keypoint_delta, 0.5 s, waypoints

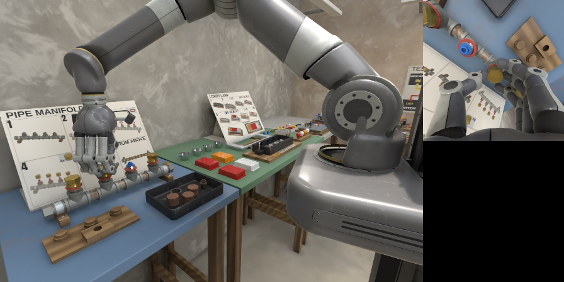R -311 239 583, 0 100 0, -4 0 -100, 28, tips 0 -23 174, 30 14 175, 0 28 178, -30 13 174. Base. Camera 1199, 0 27 96, 100 1 0

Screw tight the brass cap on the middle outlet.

R500499497527501471473501529t500501500i500507502m500495499r500508503 B500500500
